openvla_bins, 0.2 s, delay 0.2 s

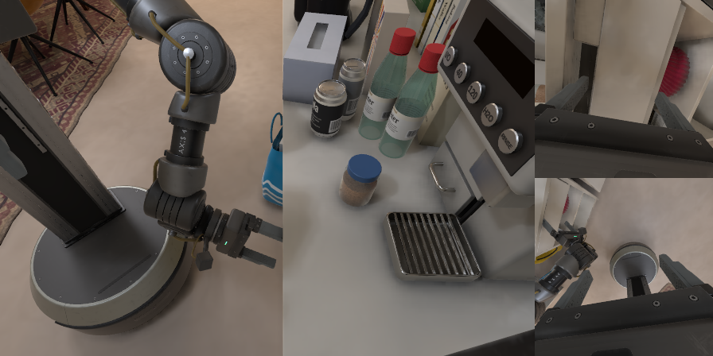R -273 20 231, 2 62 78, -73 54 -41, 110. L 24 150 582, 92 38 8, -31 58 76, 110. Camera 617, -2 -62 -78

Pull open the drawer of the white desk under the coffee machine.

128 128 128 128 128 128 255 136 131 129 128 128 128 255
